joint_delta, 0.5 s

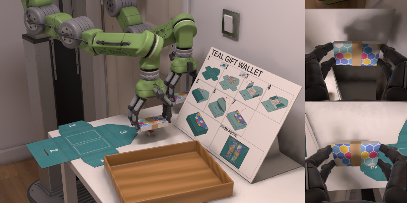R joints -14 19 52 27 139 120 -102, 604 -69 72, 1 1 -100, -26 -96 -1, 93, tips 18 -55 147, 18 54 147, -18 54 147, -18 -55 147. L joints -5 0 39 78 114 155 17, 508 164 69, 1 0 -100, 20 98 0, 93, tips 18 56 147, 18 -53 147, -18 -53 147, -18 56 147. Torso joints 712. Base. Camera 1671 -930 747, -71 58 -41, 63 77 -1

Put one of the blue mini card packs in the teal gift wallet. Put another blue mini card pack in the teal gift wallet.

R531179736646429614465485t500509501i500484501m500484501r500518501 L378334617570419588465485t500490501i500518500m500517500r500479501 B500500500
